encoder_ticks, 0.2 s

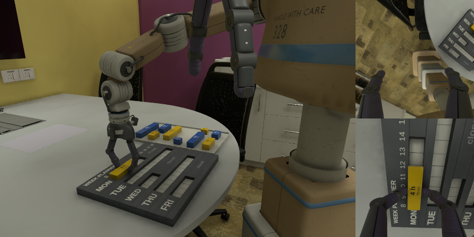R joints 78 9 -114 42 -62 10 -13, 480 -234 39, 0 0 -100, -79 61 0, 29, tips 0 -23 146, 0 23 147. L joints 128 25 -103 107 -84 33 -100, 358 198 369, 0 0 -100, 0 -100 0, 126, tips 0 75 146, 0 -74 147. Torso joints 545. Base. Camera 454 455 399, -20 -93 -30, -98 21 -1
2933,2149,746,2530,1338,2160,1896,29,0,-23,146,0,23,147,3500,2335,877,3267,1097,2420,910,126,0,75,146,0,-74,147,545,0,0,2048

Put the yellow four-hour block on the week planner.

2942,2162,757,2561,1329,2146,1907,34,0,-25,146,0,25,147,3500,2335,877,3267,1097,2420,910,126,0,75,146,0,-74,147,545,0,0,2048
